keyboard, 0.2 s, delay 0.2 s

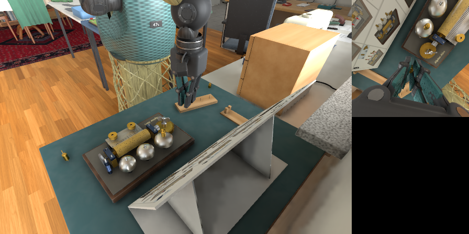R 31 318 454, 0 100 0, -84 0 54, 7. Base. Camera 470, 0 65 76, 100 1 0

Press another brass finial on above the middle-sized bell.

> a32 s35 x7
